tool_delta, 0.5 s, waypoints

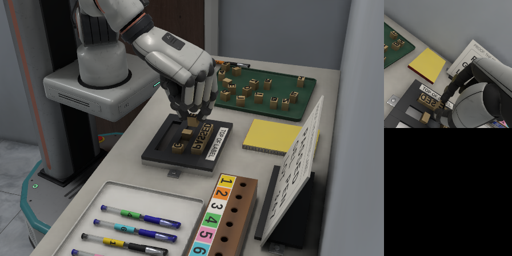R -10 509 814, 6 100 -2, 95 -7 -31, 2, tips 30 47 177, 30 84 178, 7 57 90, -14 54 83, -30 54 78. Camera 598, -1 55 83, 100 2 0

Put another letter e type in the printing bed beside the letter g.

R472481530501500499498t501506499i499496499m500500500r500500500l501500500
